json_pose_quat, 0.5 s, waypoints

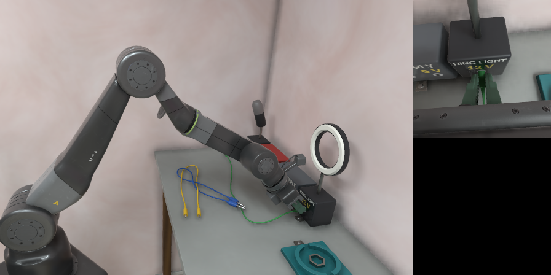R 579 -481 865, 52 -42 -74, -63 -78 0, 11. Base. Camera -183 -654 1373, 77 52 -39, 58 -81 6
{"arm": {"position": [0.579, -0.481, 0.865], "rotation": [0.121, 0.880, -0.312, 0.338], "gripper": 0.011}, "base": [0.000, 0.000, 0.000]}

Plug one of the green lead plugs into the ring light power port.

{"arm": {"rotation": [0.121, 0.880, -0.313, 0.336], "gripper": 0.036}}
